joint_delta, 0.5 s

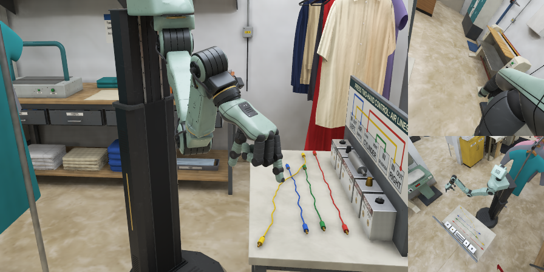R joints 36 46 99 22 -112 -21, 648 -300 344, 0 0 -100, 100 0 0, 80, tips 20 -13 147, 19 120 150, 8 53 90, -13 49 80. Torso joints 654. Base. Camera 1097 -962 707, -64 69 -34, 74 67 -2

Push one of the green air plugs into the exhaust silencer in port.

R500505498500497502501t500500500i500505498m500500500r500500500 T475 B500500500
